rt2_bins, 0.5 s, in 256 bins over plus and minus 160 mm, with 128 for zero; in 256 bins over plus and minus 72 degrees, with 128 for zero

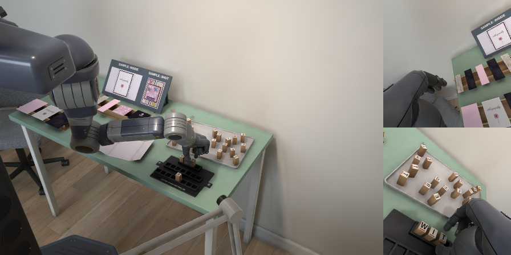R 352 -420 47, 0 0 -100, 96 -29 0, 14, tips 15 26 124, 15 67 125, 6 44 72, -10 40 64, -21 39 57. L 455 330 321, 0 0 -100, -100 0 0, 96, tips 15 12 123, 21 -106 124, 4 -106 125, -13 -107 122, -28 -104 102. Base. Camera -504 -684 801, 78 25 -57, 30 -95 0

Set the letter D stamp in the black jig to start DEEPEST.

0 180 138 150 128 128 133 217 128 128 128 128 128 128 128 128 129 128 128 130 128 128 130 128 128 128 128 128 128 0 128 128 128 128 128 128 128 128 128 128 128 128 128 128 128 128 128 128
